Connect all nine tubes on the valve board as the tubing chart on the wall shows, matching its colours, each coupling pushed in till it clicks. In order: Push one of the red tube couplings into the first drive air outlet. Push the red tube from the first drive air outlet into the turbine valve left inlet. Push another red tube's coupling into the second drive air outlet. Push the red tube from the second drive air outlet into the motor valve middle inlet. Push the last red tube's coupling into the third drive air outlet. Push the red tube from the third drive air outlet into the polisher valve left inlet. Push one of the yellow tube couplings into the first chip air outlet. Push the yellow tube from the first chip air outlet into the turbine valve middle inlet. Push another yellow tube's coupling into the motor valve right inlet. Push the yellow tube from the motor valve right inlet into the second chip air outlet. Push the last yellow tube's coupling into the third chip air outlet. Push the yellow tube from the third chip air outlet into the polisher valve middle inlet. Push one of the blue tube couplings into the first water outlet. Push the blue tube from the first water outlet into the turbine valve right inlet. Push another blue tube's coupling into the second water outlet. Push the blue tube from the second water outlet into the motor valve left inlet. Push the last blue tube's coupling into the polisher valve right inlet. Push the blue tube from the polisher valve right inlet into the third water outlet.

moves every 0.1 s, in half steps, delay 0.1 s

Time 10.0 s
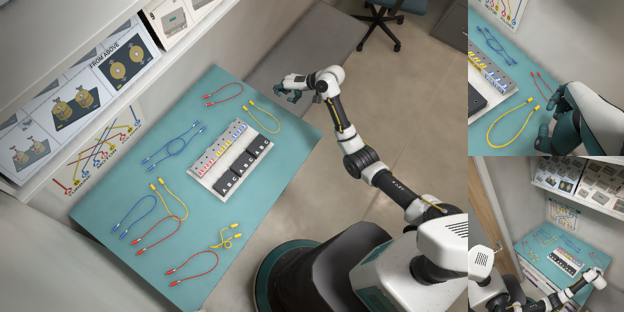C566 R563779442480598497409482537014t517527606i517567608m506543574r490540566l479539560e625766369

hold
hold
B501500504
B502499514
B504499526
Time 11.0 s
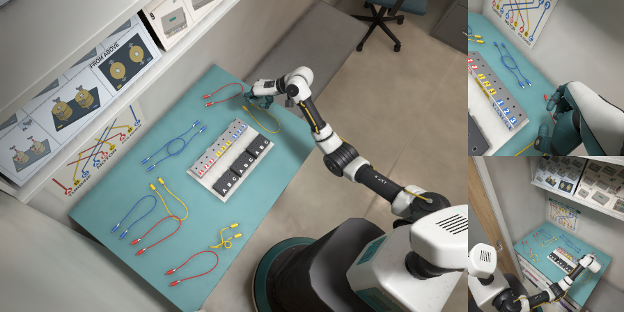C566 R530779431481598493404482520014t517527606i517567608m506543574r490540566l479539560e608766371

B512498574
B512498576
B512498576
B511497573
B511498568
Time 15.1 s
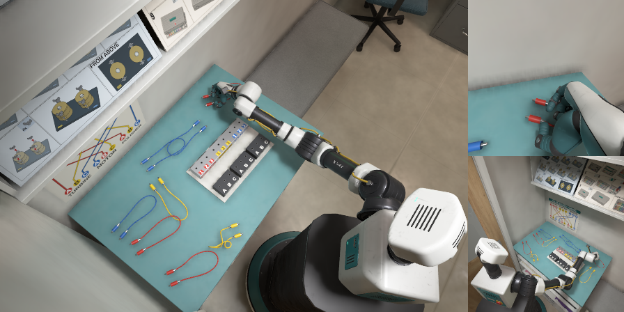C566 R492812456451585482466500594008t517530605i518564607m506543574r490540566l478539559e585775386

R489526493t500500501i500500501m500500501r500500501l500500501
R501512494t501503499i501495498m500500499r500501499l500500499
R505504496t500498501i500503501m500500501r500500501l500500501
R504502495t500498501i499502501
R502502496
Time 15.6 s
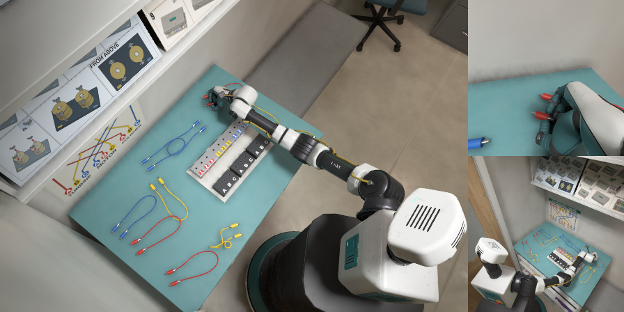C566 R489818455451585481464500593005t518532605i518561607m506543574r490540566l479539559e580774384

R502500496
R502498496
hold
hold
R503500498
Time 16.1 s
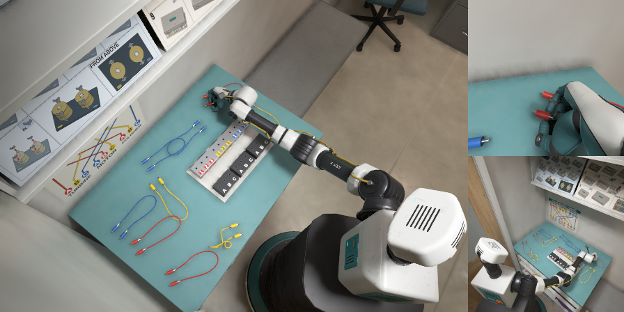C566 R489818455451585481464500593008t518530606i518563608m506543575r490540567l479539560e580775383

R503502498
Ri500501500
hold
Rt499500500
Rr500500499
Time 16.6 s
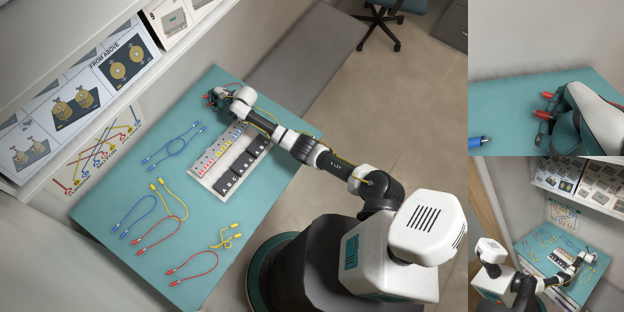C566 R489818455451585481464500593008t518530606i518563607m506543575r490540567l479539560e580775383

hold
hold
Rt499505501i500496501
hold
Rt499504500i500496500
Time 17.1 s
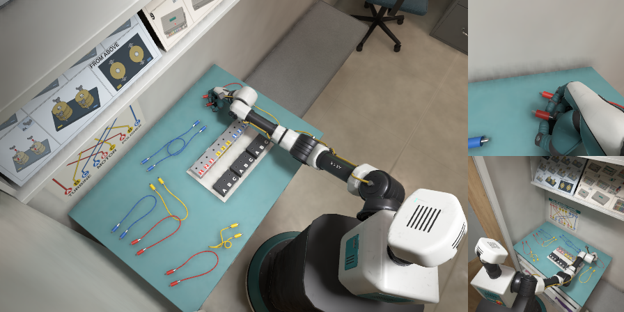C566 R489818455451585481464500593005t518532606i518562608m506543575r490540566l479539560e580774383

Rt499502500i500495500
Rt499497500i500499500
Rt500500499i501498499m500500499r500500499l500500499
Rt500503498i501496498m500500497r500500497l501500497
Rt500504498i501495498
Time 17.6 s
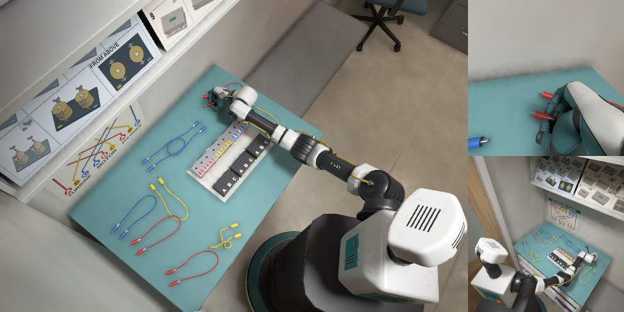C566 R489819455451585481464500593002t518534606i519559607m506543574r490540565l479539559e580774383

Rt500504498m500500497r500500497l501501497
Rt500505498i501495498m500500497r500500497l501500497
Rm500500497
Rm500500497r500500497l500500498
hold
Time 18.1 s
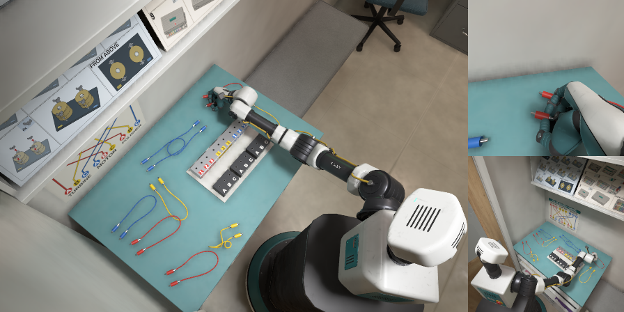C566 R489819455451585481464500593001t518535605i519558607m506543569r490540561l479539555e580775383

R502496496t500505498i500495498m500500497r500501497l500500498
R502480496
R501458494m500500497r500501498l500501498
R495424491504498499500t500503499i500496499m500500497
R491400485509492498500t500501500i500498500m500501498r499502499
R479382470516486498500i500498499m500501501r499501500l500501501
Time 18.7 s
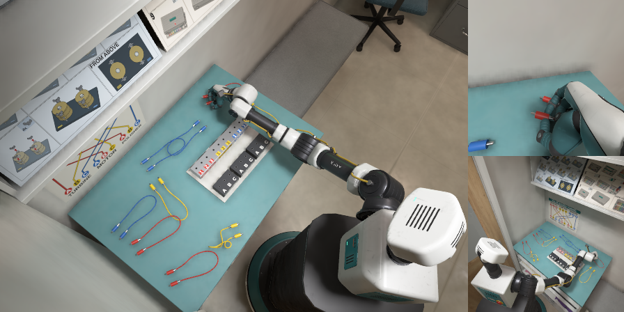C566 R489812454451585481464500593001t518535606i518558608m506543565r490541557l479540552e581775384

R471376456520480497500t500503499i500497498r500501501
R464374444520478497500t500502499m500500502
R462378438517478499500t500503499r500500501
R458384434515478503500t500502499
R455390429514476505500
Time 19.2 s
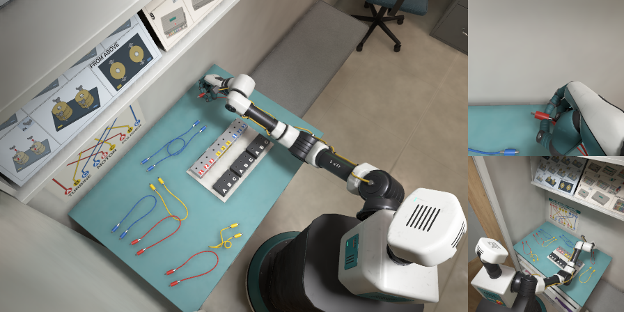C566 R482783444455589488450487586002t518534606i518558608m506544566r490542558l478541553e577772384

R451396424512474506500m500500501r500500501l501499501
R447400419511474507500
R442410416510472510500
R437416412510468510500
R432424409511466511500
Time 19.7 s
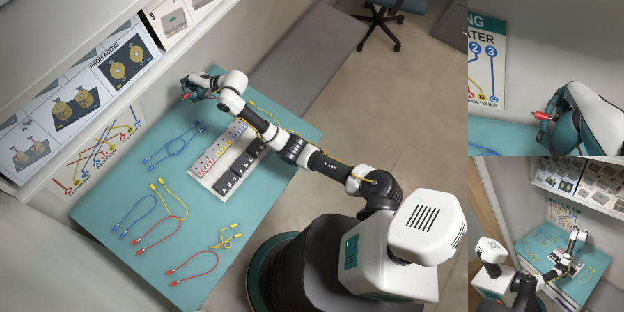C566 R468758426453587487434475571002t518534606i518558608m506544566r490542559l479540554e565766378

R429430406513466510500
R427438400514464512500
R426444398515464513500
R426452395517462515500
R426456395518464516500
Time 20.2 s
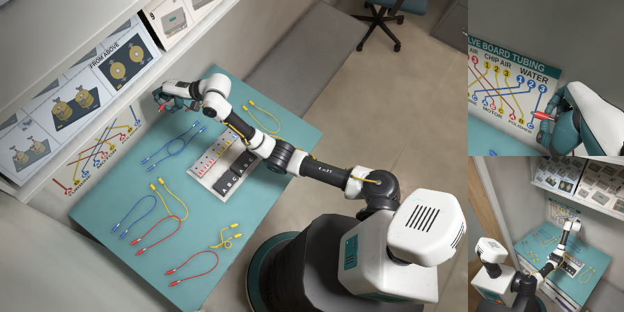C566 R450742402450585482419462545002t518534606i518558608m506544566r490542559l479540554e551756366

R429460393516464518500t501503499
R432464390516464518500t501504499m500500499r500500499l500501499
R437466387518464516500t501504498i501496498m500501498r500501498
R442470386518466514500t500505498i501495498l500501498
R451476388519466511500m500501498r500501498
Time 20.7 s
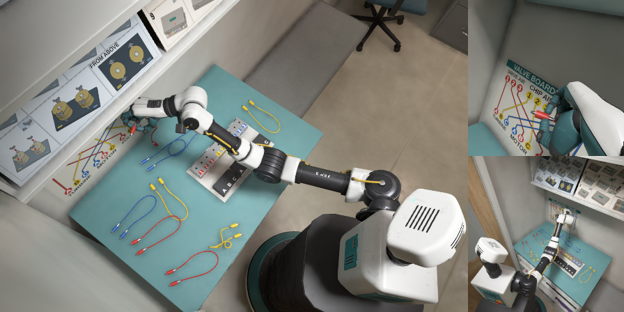C566 R431734375445581477416446511001t519534606i518558608m506544566r490542559l479541553e542746354

R463486394518466506500t500506498i501494497m500500498l500501498
R481500411518466501500r500500498
R495514425519468495500
R507528444518468491500
R519538460519470488500t501504498i501496498
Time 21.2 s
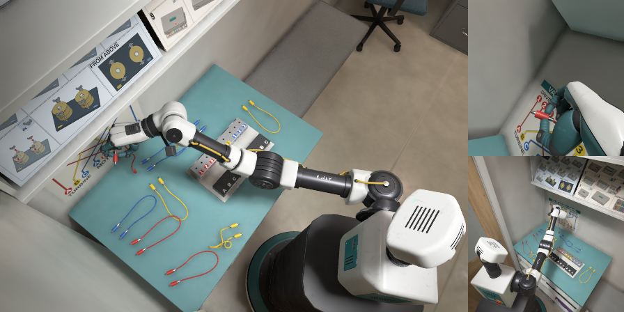C566 R423732351450583475420444478001t518535606i518557608m506545563r490543556l478542551e537733345

R532550475521470484500m500500501r499500501l500499501
R543564487522468480500t500503499i500497499
R555578503523464477500
R567590514524462476500t500504498i501496498
R575596528523460477500t500505498i501495497
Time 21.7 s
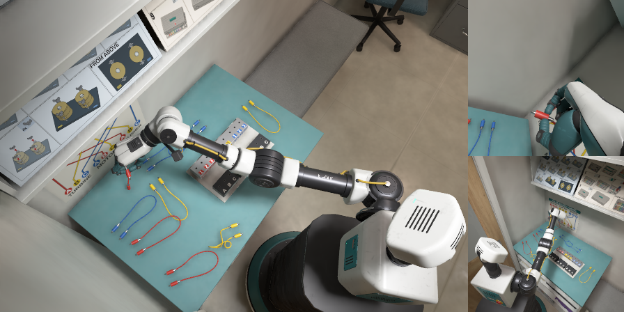C566 R431748346469593479424462447002t518534606i518558608m506545564r489543557l478541552e537729346

R581596536521458481500i501494497m500500499
R583594545519458485500t501506497r500501499l501501499
R582594550517456492500i501494497
R580592557515454503500
R577590559514450515500
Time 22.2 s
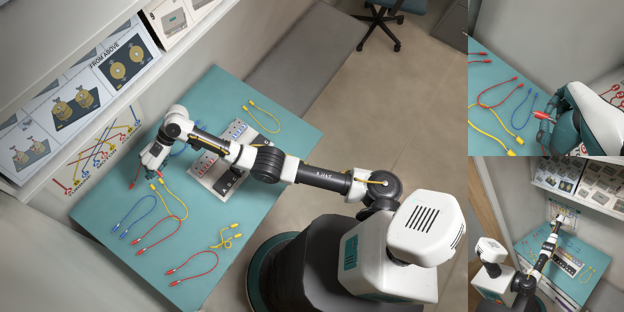C566 R450772357488599489444484419001t519535606i518557608m507545563r490543556l478542551e539738352

R567580557513452530500
R555562548512456541500
R545546538511462553500
R536528527510468558500
R534514517509472561500
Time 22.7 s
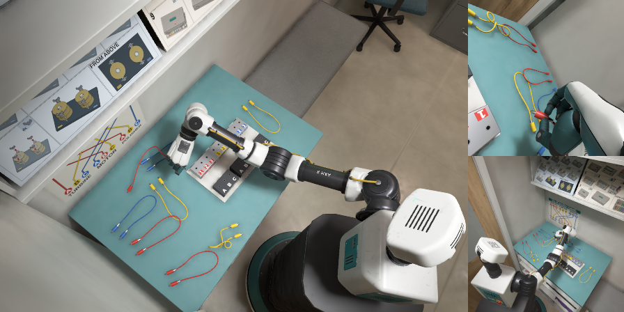C566 R464791371464593492484485402001t519535606i518557608m507545563r490543556l478542551e551761363

R534504511508478562500
R539498508505482559500
R541494504503488553500
R527492499501492534500
R512494496
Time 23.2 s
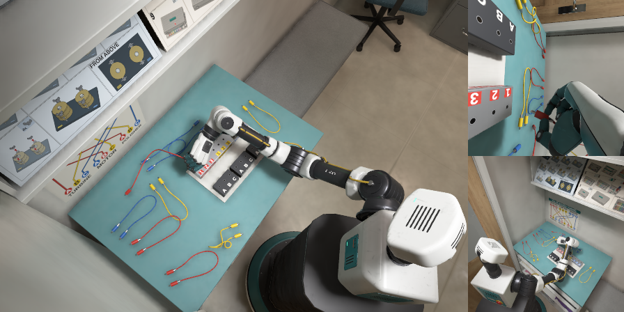C566 R471792374425565487508490401001t519535606i518557608m507545563r490543556l478542551e573779373

Rt500505498i501495497
Rt499503499i500497498
Rt499502499m500500502r500499501l500499501
R510496500501500507500r500499502l500499502
R522492498502498519500m500499503
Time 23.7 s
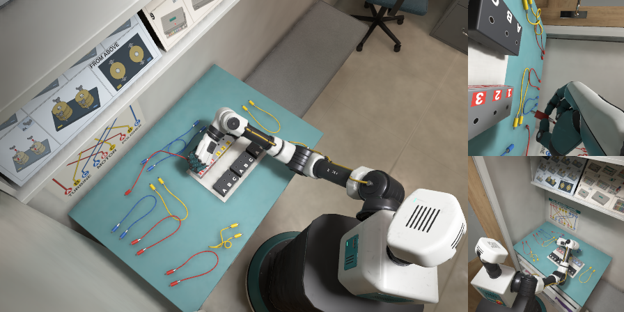C566 R472791374421560486510491401001t518535606i518557608m507545563r490543556l478542551e576780375

R526492498500498520500r500499502l501499502
R518492496500498513500
hold
hold
R499498496
